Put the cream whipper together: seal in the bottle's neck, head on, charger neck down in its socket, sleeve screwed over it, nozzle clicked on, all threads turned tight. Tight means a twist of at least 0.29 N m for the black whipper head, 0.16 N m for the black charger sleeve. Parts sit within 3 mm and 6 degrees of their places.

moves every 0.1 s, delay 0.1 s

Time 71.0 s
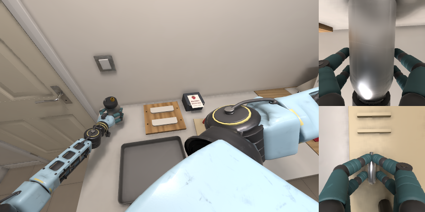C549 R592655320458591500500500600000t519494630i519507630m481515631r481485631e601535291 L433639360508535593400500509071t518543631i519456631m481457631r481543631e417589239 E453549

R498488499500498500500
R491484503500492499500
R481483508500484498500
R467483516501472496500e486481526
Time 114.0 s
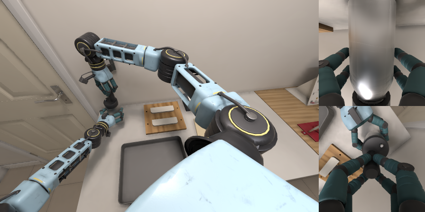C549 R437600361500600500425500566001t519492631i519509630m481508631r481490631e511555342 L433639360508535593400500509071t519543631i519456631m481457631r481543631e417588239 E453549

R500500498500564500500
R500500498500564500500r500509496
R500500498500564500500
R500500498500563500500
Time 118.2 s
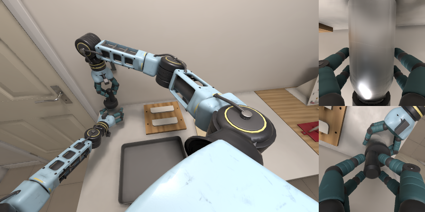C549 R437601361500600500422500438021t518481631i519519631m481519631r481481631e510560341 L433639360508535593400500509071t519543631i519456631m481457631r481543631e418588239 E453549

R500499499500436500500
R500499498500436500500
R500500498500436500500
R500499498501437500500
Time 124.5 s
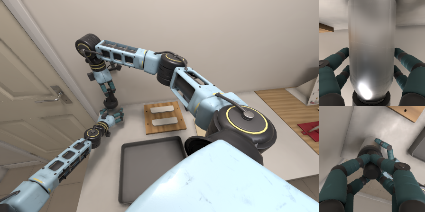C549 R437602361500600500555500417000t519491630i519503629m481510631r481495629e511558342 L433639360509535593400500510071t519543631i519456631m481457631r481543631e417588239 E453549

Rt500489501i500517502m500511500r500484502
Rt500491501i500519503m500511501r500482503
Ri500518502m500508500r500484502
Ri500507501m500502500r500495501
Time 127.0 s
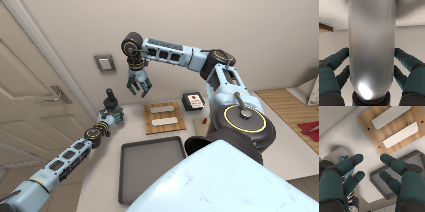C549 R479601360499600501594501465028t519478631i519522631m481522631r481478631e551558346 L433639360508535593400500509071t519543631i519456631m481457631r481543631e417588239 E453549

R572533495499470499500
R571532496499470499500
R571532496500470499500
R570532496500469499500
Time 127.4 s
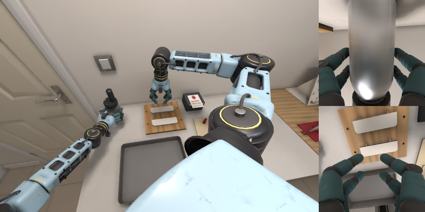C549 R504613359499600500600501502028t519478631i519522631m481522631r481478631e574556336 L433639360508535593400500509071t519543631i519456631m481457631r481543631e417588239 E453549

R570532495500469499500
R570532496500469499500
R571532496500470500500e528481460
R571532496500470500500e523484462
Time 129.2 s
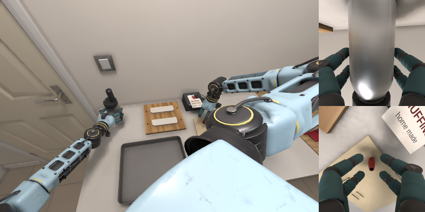C549 R567643356500600500558500582028t519478631i519522631m481522631r481478631e598540305 L433639360508535593400500509071t519543631i519456631m481457631r481543631e417588239 E453549

R499519498
R500523499e496511513
R500522498e497511511
R500516499
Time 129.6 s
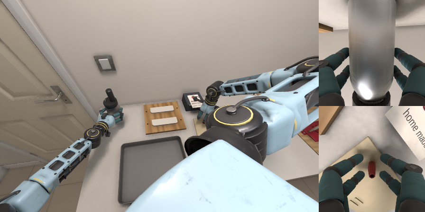C549 R567650356500600500558500582028t519478631i519522631m481522631r481478631e597542308 L433639360508535593400500509071t519543631i519456631m481457631r481543631e417588239 E453549

R500508498
hold
R500500498
hold
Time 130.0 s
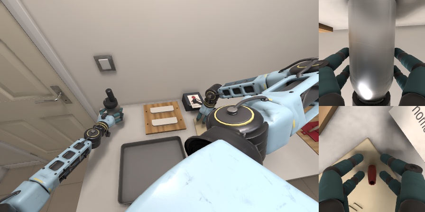C549 R567653356500600500558500582028t519478631i519522631m481522631r481478631e597545310 L433639360508535593400500509071t519543631i519456631m481457631r481543631e417588239 E453549

hold
Rm500485499r500515498
Rm500478492r500522492
Rm500478492r500522492
Rm500479490r500521490
Rm500479490r500521490
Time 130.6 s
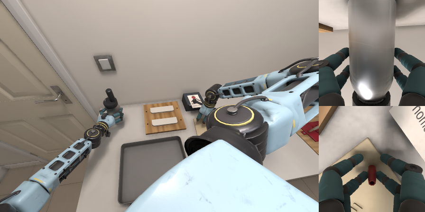C549 R567653356500600500558500582028t519478631i519522631m481514630r481486630e596545310 L433639360508535593400500509071t519543631i519456631m481457631r481543631e417588239 E453549

hold
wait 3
R498493499
R495487499500499500500
R483480499500497500500
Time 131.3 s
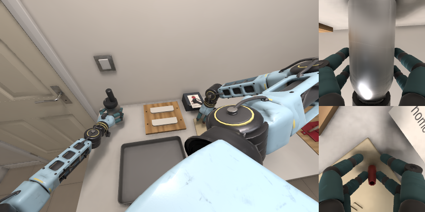C549 R566652356501600500558500582028t519478631i519522631m481514630r481486630e597544310 L433639360508535593400500509071t519543631i519456631m481457631r481543631e417588239 E453549

R468476499500495500500
R451471499500492500500
R439466500500490500500
R432463500500489501500
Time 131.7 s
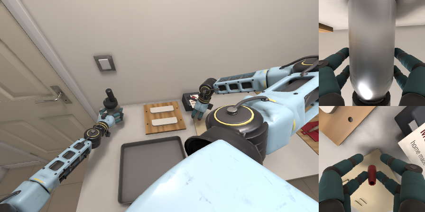C549 R554643357501600500552500586028t519478631i519522631m481514630r481486630e596543310 L433639360508535593400500509071t519543631i519456631m481457631r481543631e417588239 E453549

R429462500500489501500
R428461500500489501500
R428461500500489500500
R428460499500489500500
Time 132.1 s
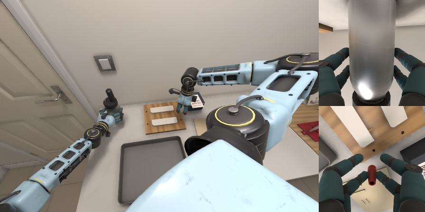C549 R530630357500600500540500592028t519478631i519522631m481514630r481486630e592547318 L433639360508535593400500509071t519543631i519456631m481457631r481543631e417588239 E453549

R428461499500489500500
R428461499500489501500
R427461500500489501500
R428460500500489501500e439514537
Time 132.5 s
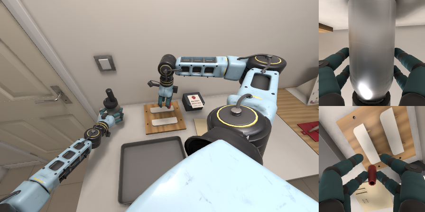C549 R505616357501600500527500596028t519478631i519522631m481514630r481486630e579554332 L433639360508535593400500509071t519543631i519456631m481457631r481543631e417588239 E453549

R428460499500488500500e434509532
R428460499500488500500e428502527
R428461498500489500500
R428461499501489501500
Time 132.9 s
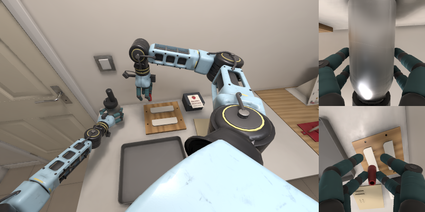C549 R479602358501600499513501599028t519478631i519522631m481514630r481486630e557558344 L433639360508535593400500509071t519543631i519456631m481457631r481543631e417588239 E453549

R429461499501489501500
R429461499501489501500e426481497
R429461499501489501500e426471489
R430462499501489501500e426468480
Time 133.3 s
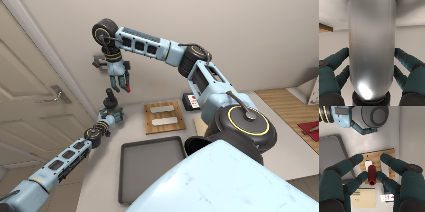C549 R454588358501600499500501600028t519478631i519522631m481514630r481486630e530554347 L433638360508535593400500509071t519543631i519456631m481457631r481543631e417588239 E453549

R432464500501489501500
R440475500501490501500
R449490500502492501500
R465514500502495501500
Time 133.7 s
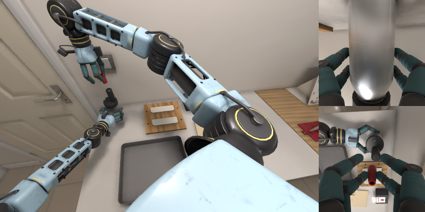C549 R432577358501600499487502599028t519478631i519522631m481514630r481486630e504543338 L433638360508535593400500509071t519543631i519456631m481457631r481543631e417587239 E453549

R478535500502497501500
R490551501501498501500
R497555501 Li501525497m501525497r501475496
R501545501 Lt499484499i501525497m501525497r501475496
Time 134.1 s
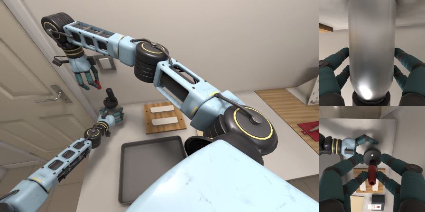C549 R423589358501600500483500598028t519478631i519522631m481514630r481486630e494546332 L433638360508535593400500509071t519543631i519456631m481457631r481543631e417587239 E453549

R502531500 Li501525497m501525497r501475496
R501516499 Li501525497m501525497r501475496
hold
hold
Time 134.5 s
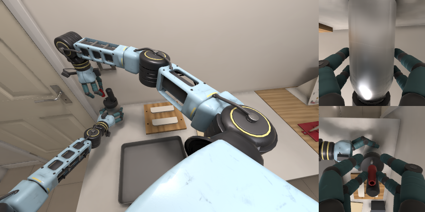C549 R424599358500600500483500598028t519478631i519522631m481514630r481486630e496552334 L433638360508535593400500509071t518543631i519456631m481457631r481543631e417587239 E453549

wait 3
R502499499
hold
hold
R501499498
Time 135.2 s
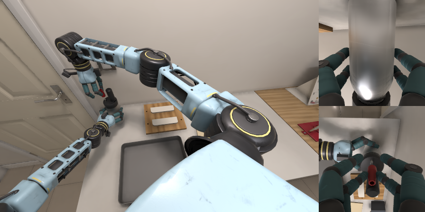C549 R424599359500600500483500598028t519478631i519522631m481514630r481486630e496552334 L433638360508535593400500509071t518543631i519456631m481457631r481543631e417587239 E453549

hold
hold
R501504498
R500509497
R500513497500500499500
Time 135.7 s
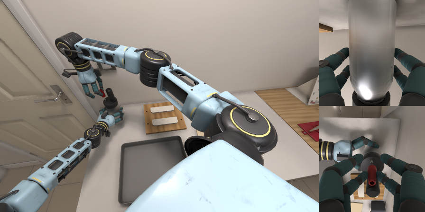C549 R424600358500600500483500598028t519478631i519522631m481514630r481486630e496552334 L433638360508535593400500509071t518543631i519456631m481457631r481543631e417587239 E453549

R500513497
R500512498
R501510498
R501509499
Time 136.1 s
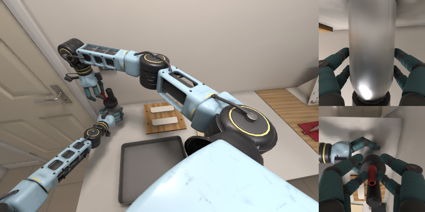C549 R423605358501600500483500598028t519478631i519522631m481514630r481486630e496554334 L433638360508535593400500509071t518543631i519456631m481457631r481543631e417587239 E453549

R501509499
R501510499
R501511498
R501512499
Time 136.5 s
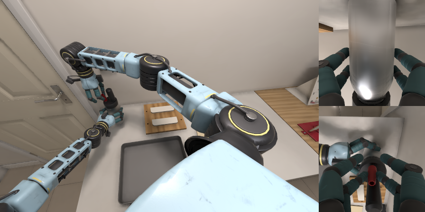C549 R423607358501600500483500598028t519478631i519522631m481514630r481487630e496556334 L433638360508535593400500509071t518543631i519456631m481457631r481543631e417587239 E453549

R500512499
R500512500
hold
hold
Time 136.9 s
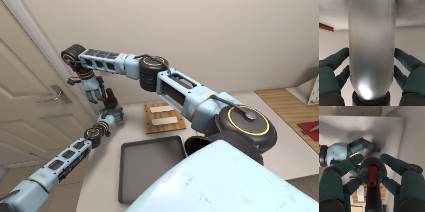C549 R423609358501600500483500598028t519478631i519522631m481514630r481487630e495556334 L433638360508535593400500509071t518543631i519456631m481457631r481543631e417587240 E453549

hold
R500504499
R500501499
R500498499
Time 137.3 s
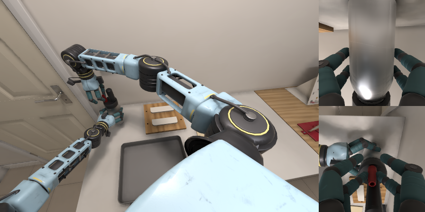C549 R423609358502600500483500598028t519478631i519522631m481514630r481487630e495556334 L433638360508535593400500509071t518543631i519456631m481457631r481543631e417588240 E453549

R500496499
R500495499
R500496499
hold
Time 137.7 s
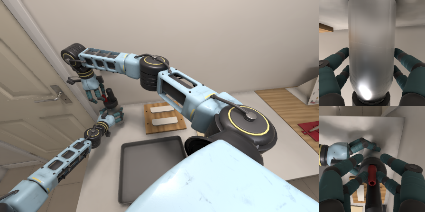C549 R424608358501600500483500598028t519478631i519522631m481514630r481486630e496556334 L433638359508535593400500509071t518543631i519456631m481456631r481543631e417587239 E453549

hold
Rt500498500i500502500m500499498r500502498
Rm500512499r500488499
Rm500510498r500490498
Rm500512499r500488499
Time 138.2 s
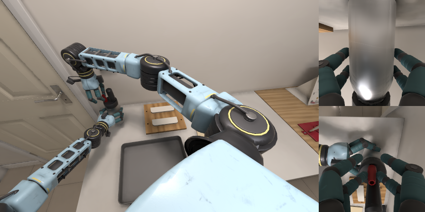C549 R423608358501600500483500598031t519476631i519523631m481516629r481484630e496556334 L433638359508535593400500509071t518543631i519456631m481456631r481543631e417587239 E453549

Rm500506501r500494501
Rm500502502r500499502
Rm500499502
Rm500498501r500502501
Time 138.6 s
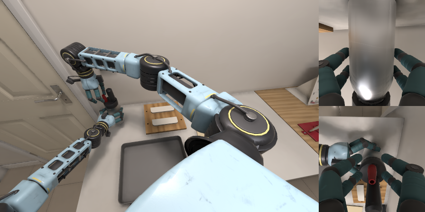C549 R423608358501600500483500598032t519476631i519524631m481526630r481474630e496556334 L433638360508535593400500509071t518543631i519456631m481456631r481543631e417587239 E453549

Rm500498501
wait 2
R501495499 Lt500492500i500513499m500513499r500487499
R501488499 L500499498501501500500t500499500i500499500m500501500r500501500
R501477499 Lt500502500i500498500m500498500r500502500
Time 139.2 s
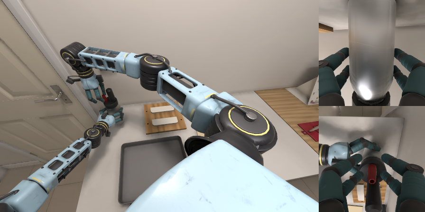C549 R424607358501600500483500598032t519476631i519524631m481524631r481476631e496556334 L433638360508535593400500509072t518543631i519455631m481456631r481543631e417587239 E453549

R500468498 L500498498500500500500t500504500i500496500m500496500r500504500
R500461497 Lt500511500i500491500m500491500r500511500
R501459497 L501498498500500500500t500512500i500488500m500488500r500512500
R501459498 Li500493500m500492500r500509500
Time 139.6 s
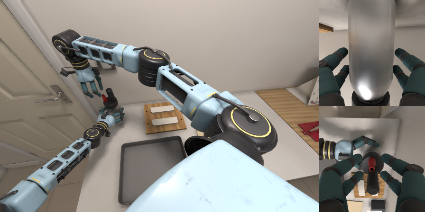C549 R423596358501600500483500598032t519476631i519524631m481524631r481476631e495551333 L434638359509535593400500509086t518551631i519448631m481449631r481550631e417587238 E453549

R501461498 Lt501503500r500504500
R501469498
R501478498 L500499499
hold
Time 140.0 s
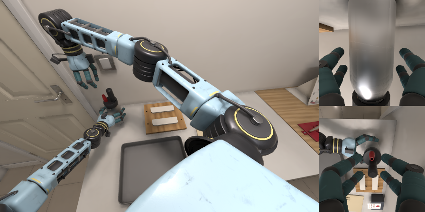C549 R423583358501600500483500598032t519476631i519524631m481524631r481476631e493544331 L434638359509535593400500509096t519556631i519444631m481444631r481556631e417587239 E453549

R502495498
hold
R502499498
hold
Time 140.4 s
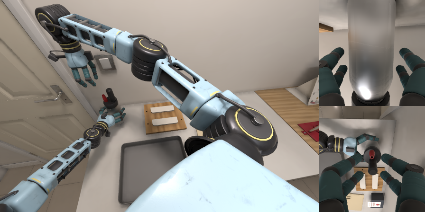C549 R423581358501600500483500598032t519476631i519524631m481524631r481476631e493543330 L433638359509535593400500509096t519556631i519444631m481444631r481556631e417587238 E453549

hold
hold
L501498498
hold
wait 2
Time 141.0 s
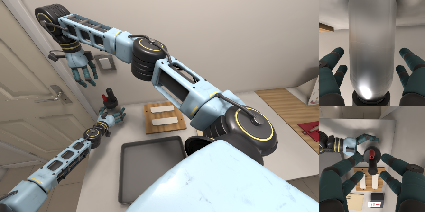C549 R423581358501600500483500598032t519476631i519524631m481524631r481476631e493543330 L434638359509535593400500509096t519556631i519444631m481444631r481556631e417587239 E453549

L500496493
L499493485
L497489472
L497485460
L496483452
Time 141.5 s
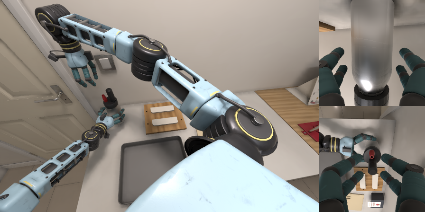C549 R423581358501600500483500598032t519476631i519524631m481524631r481476631e493543329 L433636355509535593400500509096t519556631i519444631m481444631r481556631e412585235 E453549

L497482451500500500500
L498485461
L499489473
L500494485
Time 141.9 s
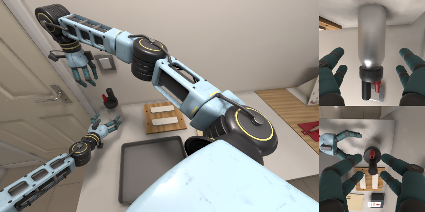C549 R424581358501600500483500598032t519476631i519524631m481524631r481476631e493543330 L432630339508535593400500509096t519556631i519444631m481444631r481556631e400579224 E453549

hold
hold
hold
hold
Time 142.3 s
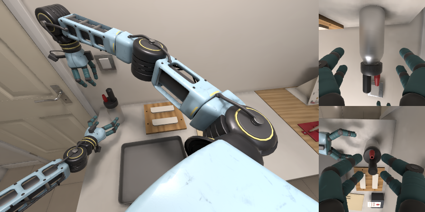C549 R423581358501600500483500598032t519476631i519524631m481524631r481476631e493543330 L432629336509535593400500509096t519556631i519444631m481444631r481556631e398577221 E453549

hold
hold
L501500500
hold
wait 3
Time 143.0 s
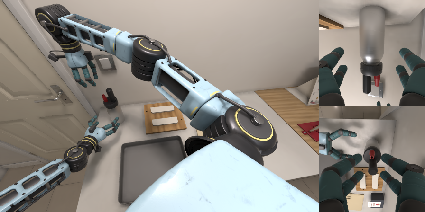C549 R423581358501600500483500598032t519476631i519524631m481524631r481476631e493543330 L432629336509535593400500509096t519556631i519444631m481444631r481556631e398578221 E453549

hold
hold
hold
hold
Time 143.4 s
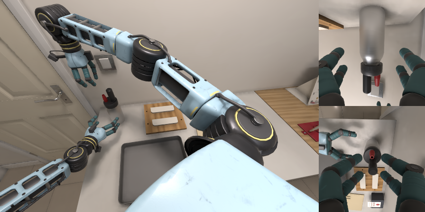C549 R423581358501600500483500598032t519476631i519524631m481524631r481476631e493543330 L432629336509535593400500509096t519556631i519444631m481444631r481556631e398578221 E453549

hold
hold
hold
hold
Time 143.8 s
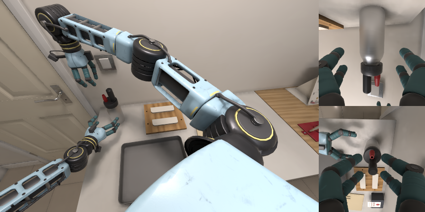C549 R423581358501600500483500598032t519476631i519524631m481524631r481476631e493543330 L432629336509535593400500509096t519556631i519444631m481444631r481556631e398578221 E453549

done
